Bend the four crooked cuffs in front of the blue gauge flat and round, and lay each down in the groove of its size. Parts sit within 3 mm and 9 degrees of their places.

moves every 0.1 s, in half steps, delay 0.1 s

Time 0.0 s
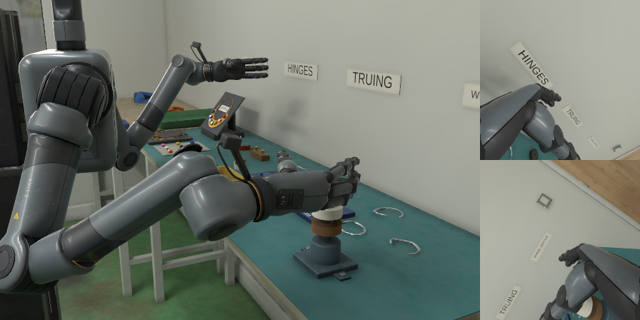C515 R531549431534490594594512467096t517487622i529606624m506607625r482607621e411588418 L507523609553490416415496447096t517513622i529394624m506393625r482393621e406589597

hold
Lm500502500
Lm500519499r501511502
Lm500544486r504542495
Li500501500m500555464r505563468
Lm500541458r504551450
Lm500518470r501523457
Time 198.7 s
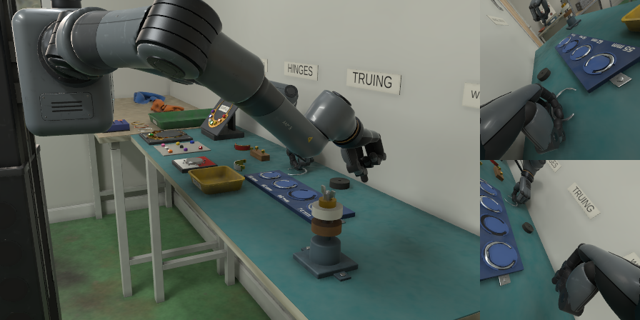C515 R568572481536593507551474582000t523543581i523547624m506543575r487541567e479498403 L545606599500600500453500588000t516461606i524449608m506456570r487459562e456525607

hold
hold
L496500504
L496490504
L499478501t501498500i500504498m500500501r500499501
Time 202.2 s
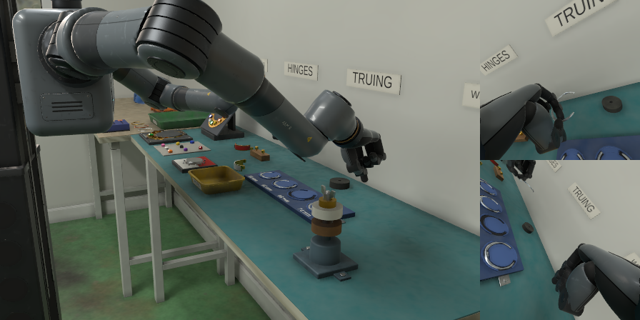C515 R568572481536593507551474582000t523543581i523547624m506543575r487541567e479498403 L531573569522598499439513422000t517462607i524449609m506456569r487459562e440545609

L486496447493454525500e584464450
L486498453498466521500e584398496
L486500467499470517500e572382504
L484500471498472515500e558396490
L478502452498478513500e551422472
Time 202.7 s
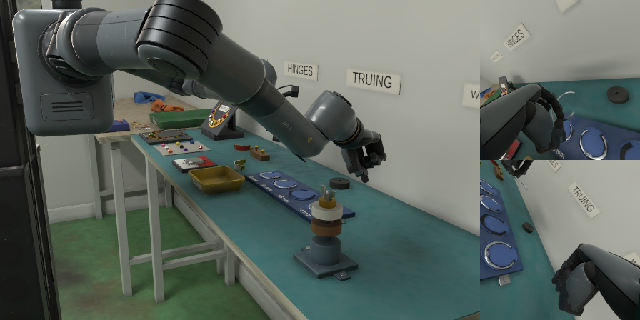C515 R568572481536593507551474582000t523543581i523547624m506543575r487541567e479498403 L526573557505600500471501404000t517462607i524449609m506456569r487459562e460525602

L466506422e544448459
L456516399500498503500e540466446
L453526393e541464435
L454536398e540458428
L457548403e537454417
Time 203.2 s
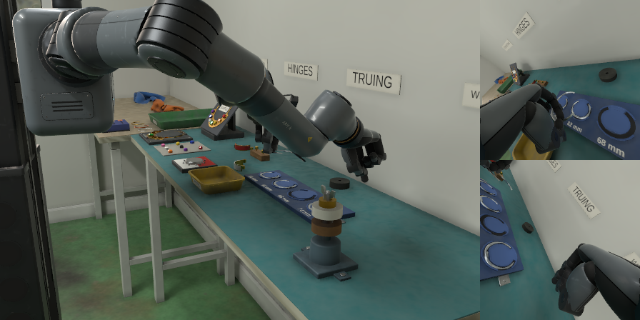C515 R568572481536593507551474582000t523543581i523547624m506543575r487541567e479498403 L516577534501600500478501402000t517462607i524449609m506456569r487459562e471513587

L462560412e529472413
L469570425e514514424
L474572442499500501500e504540439
L482570462e497544456
L489562480e495534472
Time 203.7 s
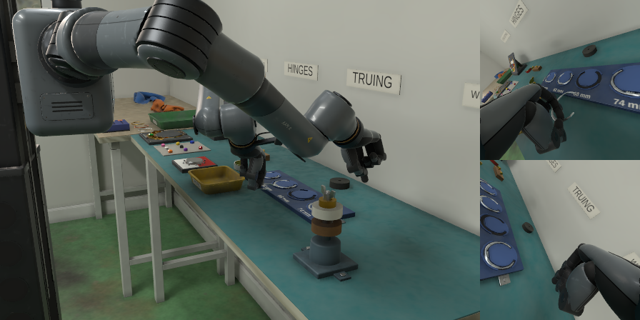C515 R568572481536593507551474582000t523543581i523547624m506543575r487541567e479498403 L507595514500600501478501402000t517462607i524449609m506456569r487459562e475516567

L496548493
L499530499
hold
L500502500t501498500i500505497
hold
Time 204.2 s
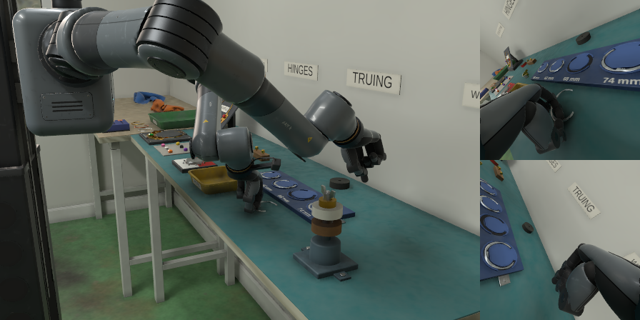C515 R568572481536593507551474582000t523543581i523547624m506543575r487541567e479498403 L506604512500600500478500402000t517462607i524449609m506456569r487459562e474520565

hold
L506500503
L511500506
L511498506
L508498503i500503497
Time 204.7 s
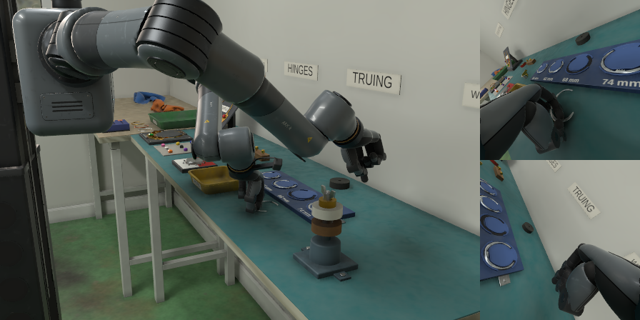C515 R568572481536593507551474582000t523543581i523547624m506543575r487541567e479498403 L507605513500600500478500402000t517462607i524449609m506456569r487459562e474520565

L504500502t500499500i500501499
Lt500501500i500499500
L500500500t500502500i500499500
Lt500503500i500498500
Lt500503500i500497500
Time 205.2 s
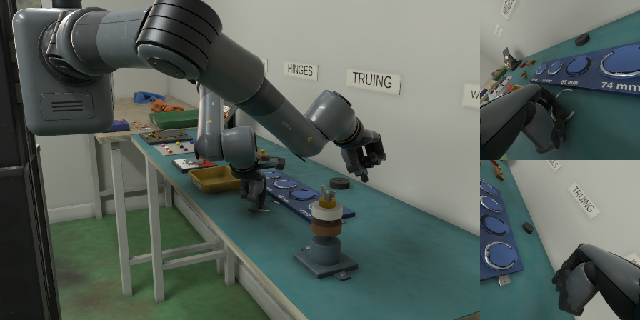C515 R568572481536593507551474582000t523543581i523547624m506543575r487541567e479498403 L508605513500600500478500402000t517464607i524448609m506456569r487459562e474520565

Lt500506500i501491500m500500503r500501502
Lt501504500m500500504r500501503
Lt500502500m500500504r500501504
Li500499500m500500503
hold
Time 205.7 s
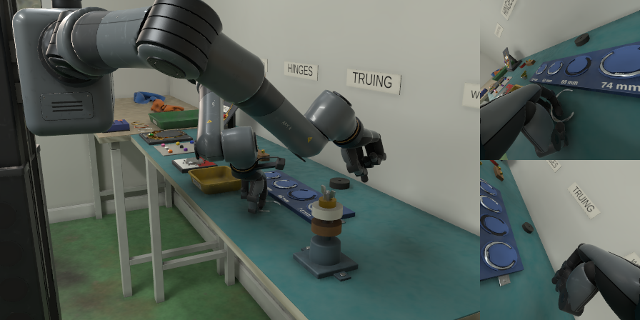C515 R568572481536593507551474582000t523543581i523547624m506543575r487541567e479498403 L508605513500600500478500402004t517469607i525439609m506456573r487460566e474520565

L500504500
L500506500
hold
L499504501
hold
Li500499500
Lt501499501
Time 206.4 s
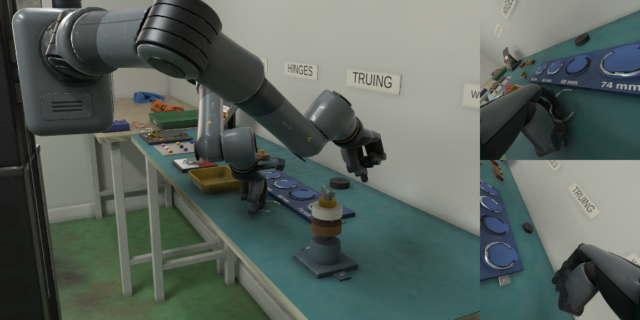C515 R568572481536593507551474582000t523543581i523547624m506543575r487541567e479498403 L508605513500600500478500402004t517468607i525439608m506456574r487460566e474520565

L500506500
L500508500
Li500500501
hold
L500510503
hold
L500508503501504501500
L500504506501524501500
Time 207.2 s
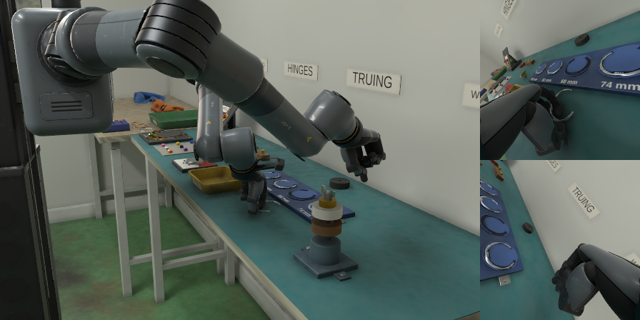C515 R567572481536593507551474582000t523543581i523547624m506543575r487541567e479498403 L508605513501600500477501403004t517468607i525439609m506456574r487460566e474520565

L498500507503546500500i500500501
L500500508501558499500t500500501e506466527
L500500508501560499500t499500501
L497500508504558499500
L498500507504554499500t499501501
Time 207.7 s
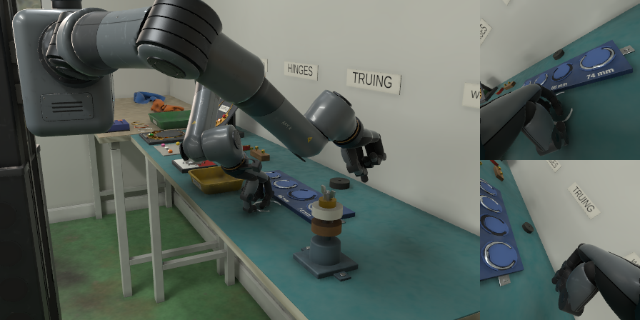C515 R568572481536593507551474582000t523543581i523547624m506543575r487541567e479498403 L508605515502600502432503426003t518467608i525439610m506456574r487460566e475512572

L505500509501534499500i500500499e501476516
L515500510
L514502509
L510502505t499500500
L507502505
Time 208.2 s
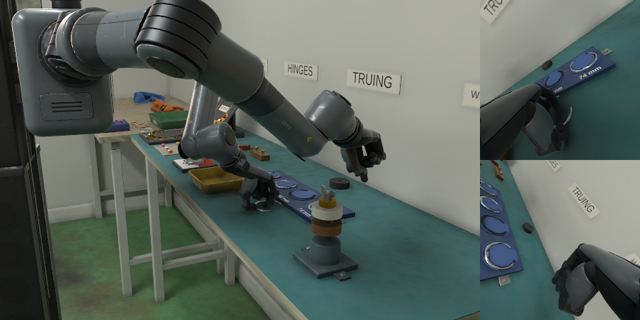C515 R567572481536593507551474582000t523543581i523547624m506543575r487541567e479498403 L510605516503600502422504438006t517470609i525439609m506456574r487460566e475509575

L507502505t500497499
hold
Lt501496498
L507502505t501495498
Lt501494498
L510502507t502493498
L512502508
L512502508t502491498
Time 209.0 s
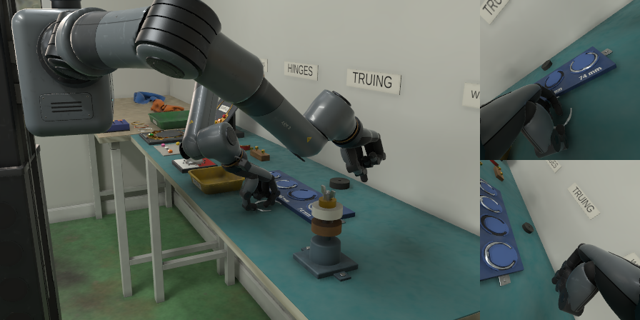C515 R567572481536593507551474582000t523543581i523547624m506543575r487541567e479498403 L510605517503600502422503438008t516472608i525439609m506456574r487460566e475509575

Lt503490497
L508502506t503489497
L504502504t503488496
Lt503488496
L507502505t503488496
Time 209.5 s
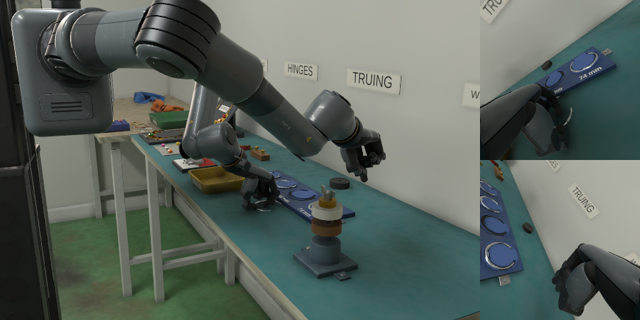C515 R567572481536593507551474582000t523543581i523547624m506543575r487541567e479498403 L510605516503600502422503438006t517471608i525439609m506456574r487460566e475509575

hold
Lt503488495
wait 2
L517500509t503488495
L521500511
L518500511
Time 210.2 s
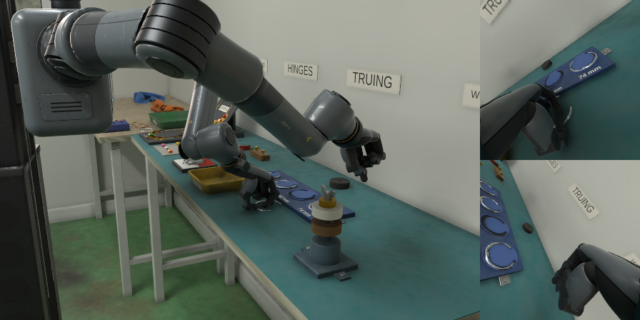C515 R567572481536593507551474582000t523543581i523547624m506543575r487541567e479498403 L510605517503600502422503438005t517469608i525439609m506456574r487460566e475509575

hold
L507500505
L501500501
L500500500
hold
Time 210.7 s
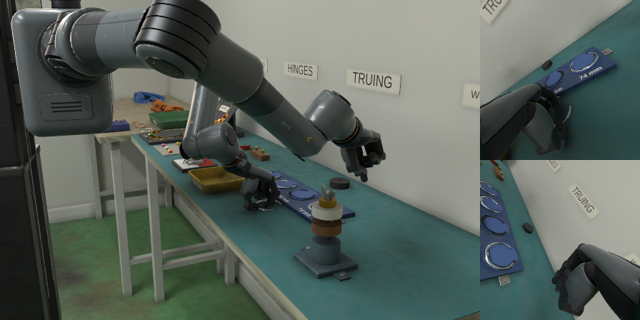C515 R568572481536593507551474582000t523543581i523547624m506543575r487541567e479498403 L510605516503600502422504438001t518466607i525439609m506456574r487460566e475509575

hold
Lt502493496
L510500505
L515500508t502494497
L521498511t502494497
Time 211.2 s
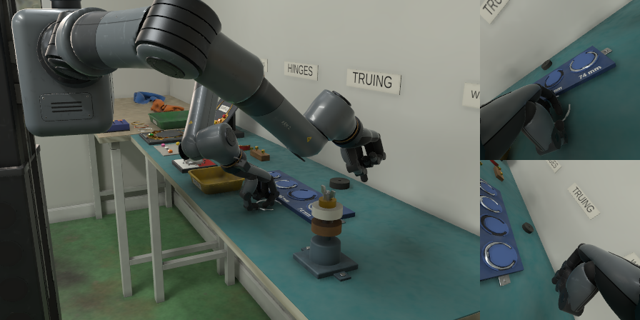C515 R567572481536593507551474582000t523543581i523547624m506543575r487541567e479498403 L510605516502600502422503438002t518466607i525439609m506456574r487460566e475509575

L519498512t502494497
L514500509
L506500503t502491496
L499500499t502490496
L499500499e502494493
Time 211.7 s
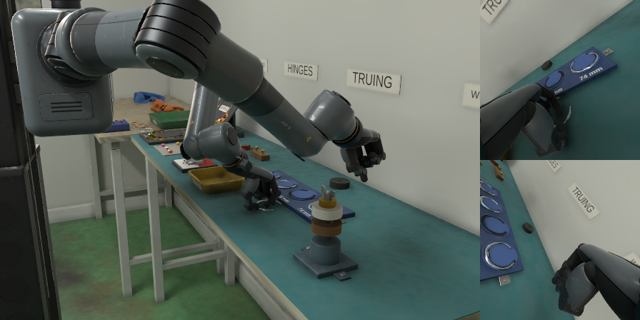C515 R568572481536593507551474582000t523543581i523547624m506543575r487541567e479498403 L510605517503600502422504438003t518468607i525439609m506456574r487460566e475509575

Le502494496
Lt501493497
Lt500494497
L507498505t500495498
L514498509
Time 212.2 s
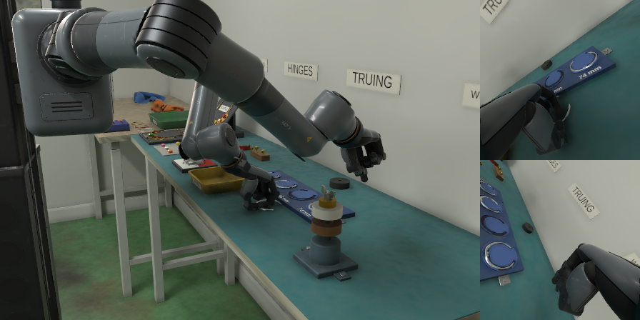C515 R568572481536593507551474582000t523543581i523547624m506543575r487541567e479498403 L510605516503600502422504438001t517466607i525439609m506456574r487460566e475509575

L521498511t501496498
L518498511
L512500508
L503502503
L497502500
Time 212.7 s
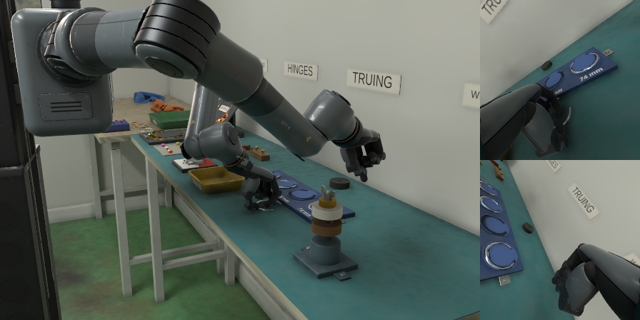C515 R567572481536593507551474582000t523543581i523547624m506543575r487541567e479498403 L511605517503600502422504438005t517470608i525439609m506456574r487460566e475509575

L497500500t502491497
L500498500500500500500
hold
hold
L496500498t501498498i500498500
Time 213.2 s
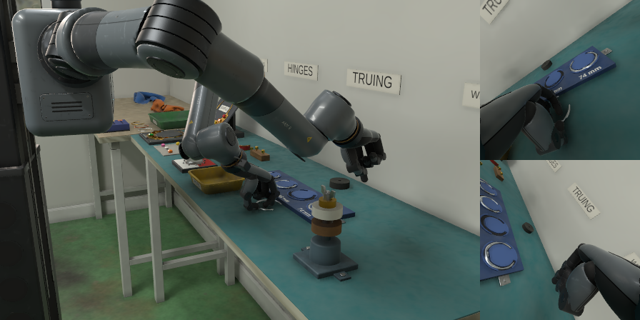C515 R567572481536593507551474582000t523543581i523547624m506543575r487541567e479498403 L510605516503600502422503438001t518466607i525439609m506456574r487460566e475509575

L489500494
L489496494t501501499
L494492497t499505501
L500482500t499506502
L500474500500502500500
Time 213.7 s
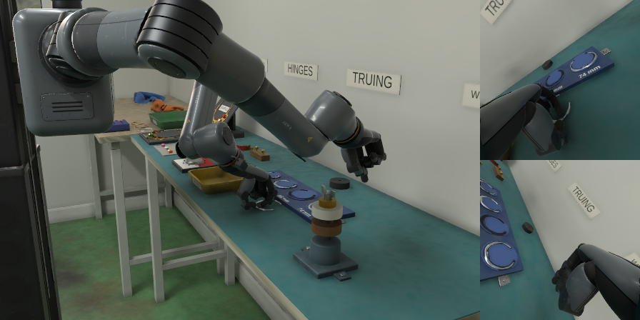C515 R568572481536593507551474582000t523543581i523547624m506543575r487541567e479498403 L508603516503600502422504437005t518468606i525437609m506456574r487460566e475508576

L500478500500514500500e500474511
L500488500500528500500e498468515
L499492501500544500500
L499492501500554500500
L499492501500558500500
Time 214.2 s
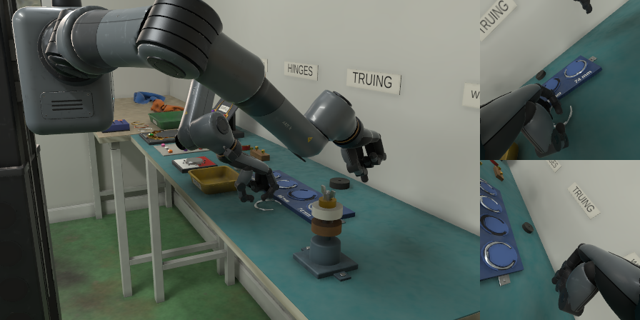C515 R568573481536593507551474582000t523543581i523547624m506543575r487541567e479498403 L508599516503600502406504465007t518470607i525437609m506456574r487460566e474501581

L500492503500562500500e487460539
L500492503499562501500e484462536
L499492501499562501500e483470535
L499492501500562500500
L500494503500562500500
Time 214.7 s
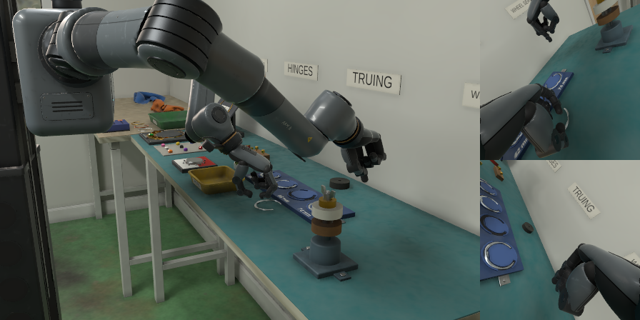C515 R568572481536593507551474582000t523543581i523547624m506543575r487541567e479498403 L508597516503600500403503523007t518470607i525437609m506456574r487460566e470492591

L503496503500560503500
L501494501500560503500
L501494501500562500500e488488519
L501494501500562500500
L501494501499560501500
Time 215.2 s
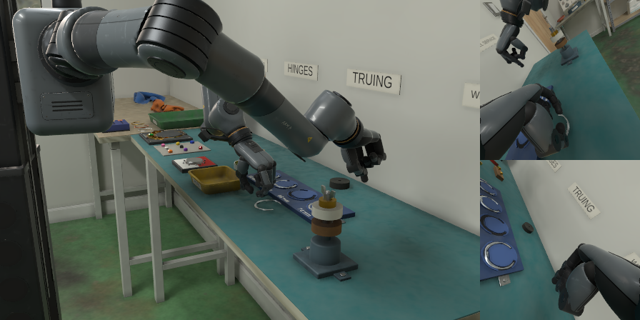C515 R568572481536593507551474582000t523543581i523547624m506543575r487541567e479498403 L508596516502600499433502574007t518470607i525437609m506456574r487460566e466488597

L501494501499560501500
L500496503501562501500
L500494500501562501500
L499492499501562501500
L499494499501560501500
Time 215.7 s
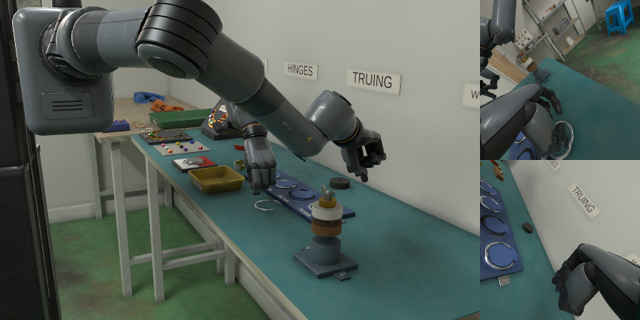C515 R568572481536593507551474582000t523543581i523547624m506543575r487541567e479498403 L508594517501600499486501599007t518470607i525437609m506456574r487460566e467490596

L500494500500560500500
L499494501500562500500
L499494501501562501500
L499494499501560501500
L499492499501560501500
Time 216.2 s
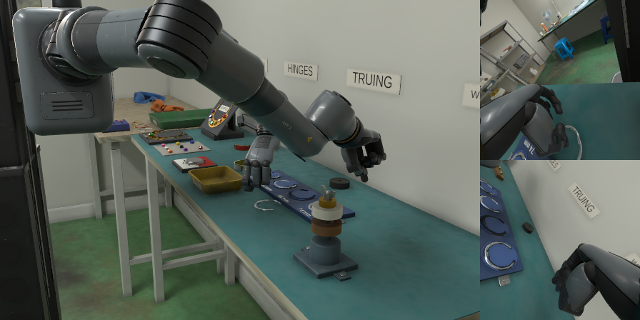C515 R568572481536593507551474582000t523543581i523547624m506543575r487541567e479498403 L508593517500600499543500590007t518470607i525437609m506456574r487460566e472493587

L497492500501558501500
L499492501501552501500
L499494501500546500500
L499494501501536499500
L499494501501526499500
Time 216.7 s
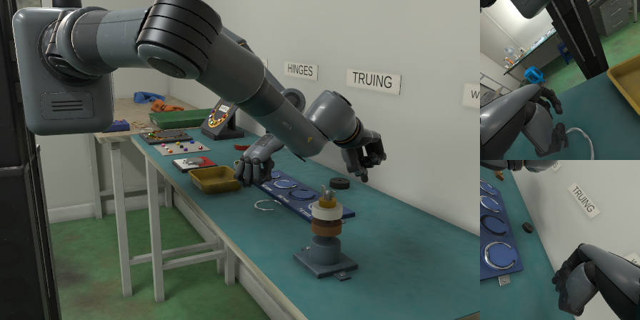C515 R568572481536593507551474582000t523543581i523547624m506543575r487541567e479498403 L508591517500600500579500561007t518470607i525437609m506456574r487460566e475495577

L500496500501514501500
L500498500501504501500
hold
hold
L500522500
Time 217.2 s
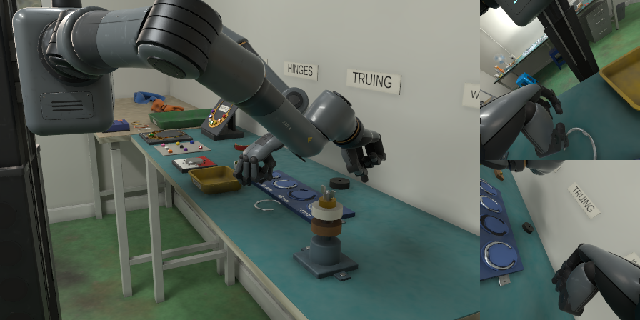C515 R568572481536593507551474582000t523543581i523547624m506543575r487541567e479498403 L508590517500600500583500555007t518470607i525437609m506456574r487460566e475496575

L500546500499498499500
L501558501499496499500
L503558503500494500500
L500548503
L499536501
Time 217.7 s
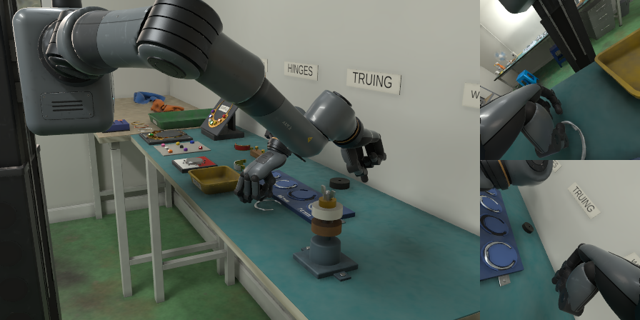C515 R568573481536593507551474582000t523543581i523547624m506543575r487541567e479498403 L508604518500600500581500558007t518470607i525437609m506456574r487460566e476506573

L500520500
hold
Lt500495501i500504501
hold
hold
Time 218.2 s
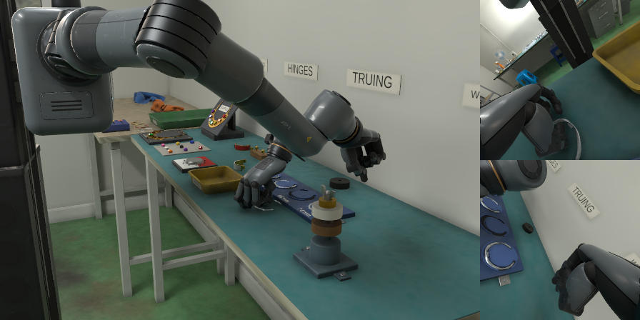C515 R567572481536593507551474582000t523543581i523547624m506543575r487541567e479498403 L508606517500600500581500558003t518467607i525439608m506456574r487460566e476508572

L501508501i500504500
Li500505500
Lt500498500
Li500504501
Lt499498501i499504501
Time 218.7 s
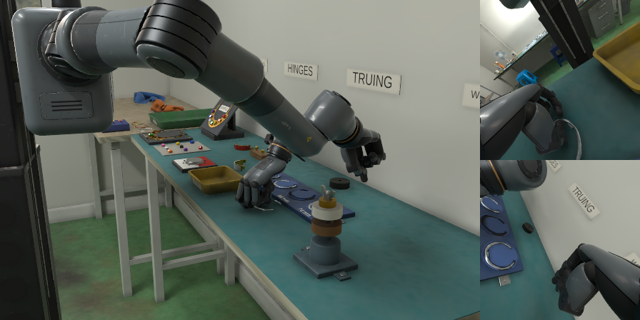C515 R567572481536593507551474582000t523543581i523547624m506543575r487541567e479498403 L508606517500600500581500558000t518465607i525443608m506456574r487460566e476508572

Lt500497501i500504501
Li500505500
Lt500496500i500505500
hold
Lt500500499i500501499
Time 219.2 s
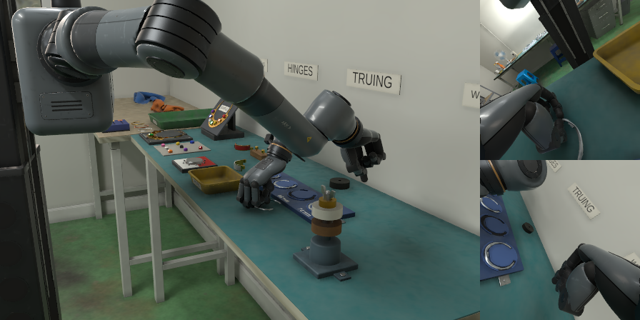C515 R567572481536593507551474582000t523543581i523547624m506543575r487541567e479498403 L508605517500600500581500558000t518462607i524447609m506456574r487460566e476508572

Lt501497498i500504497m500500498r500500498
Lt501493496i499507495m500500497r500500497
Lm500500497
Lm500500497r500500497
Lt501497499i500505498m500500497r500500497
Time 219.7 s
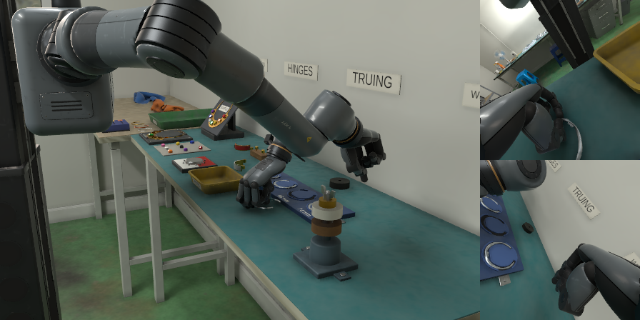C515 R567572481536593507551474582000t523543581i523547624m506543575r487541567e479498403 L508606517500600500581500558000t517461606i524447608m506456571r487460563e476508572

Lt501500501i500503500m500500497r500500497
Lr500499498
hold
L503504503
L503496503i500502499m500500501r500500501
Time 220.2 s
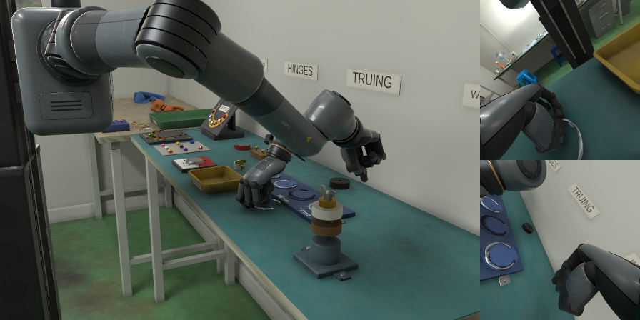C515 R567572481536593507551474582000t523543581i523547624m506543575r487541567e479498403 L508606517500600500581500558000t518462607i524447608m506456568r487459560e476508572

L503486503t501498499i500503498
L501476501t501496499i500505498
L500470500m500500499
L500470500t501498499i500504498
L500476500m500500501
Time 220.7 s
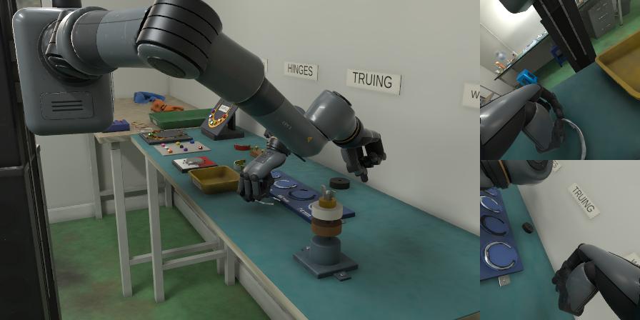C515 R568572481536593507551474582000t523543581i523547624m506543575r487541567e479498403 L508600517500600500581500558000t517462607i524448609m506456568r487459561e476503574

Lm500500501
Lt501497499
hold
hold
L510478502500492500500
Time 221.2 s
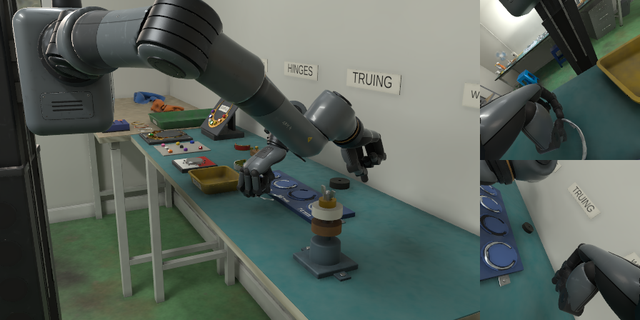C515 R568572481536593507551474582000t523543581i523547624m506543575r487541567e479498403 L508598517500600500581500558000t518462607i524448609m506456569r487459561e476502575

L521456505500484500500
L538456509500468500500
L552468509499454501500
L562478511499446501500
L565488511500444500500e495498515
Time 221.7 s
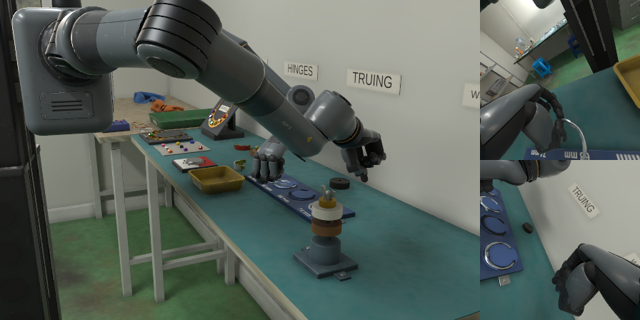C515 R568572481536593507551474582000t523543581i523547624m506543575r487541567e479498403 L520589519499600500557500582000t518462607i524448609m506456569r487459561e474498579

L562498511499444499500e497502514
L559506511499446499500
L551516510500452500500
L542524507501460499500
L528532504501472499500
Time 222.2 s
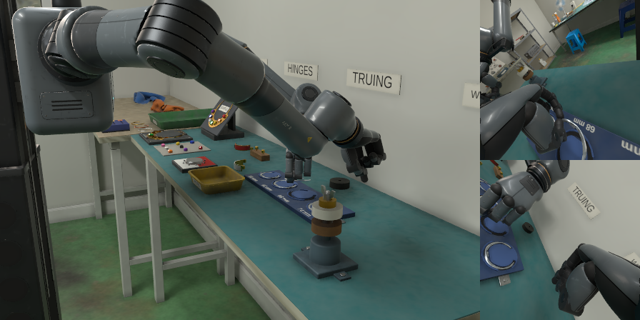C515 R568572481536593507551474582000t523543581i523547624m506543575r487541567e479498403 L535592522500600500513500599000t518462607i524448609m506456569r487459561e474502581

L518534502499482499500
L507522502
hold
L500500500501500499500
hold
